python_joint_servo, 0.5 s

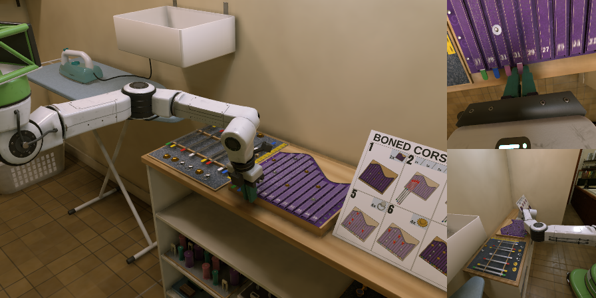R joints 15 87 94 78 -75 -81 107, 682 -473 41, 21 -8 -97, -36 -93 0, 10. Torso joints 328. Base. Camera -269 -798 752, 81 34 -48, 38 -93 -3
arm.servo_j([0.255, 1.510, 1.646, 1.365, -1.311, -1.416, 1.862])
arm.gripper.move(0.010)
torso.move(0.328)
base.move(0.000, 0.000, 0.000)

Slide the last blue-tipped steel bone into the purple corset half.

arm.servo_j([0.255, 1.510, 1.645, 1.363, -1.311, -1.416, 1.864])
arm.gripper.move(0.025)
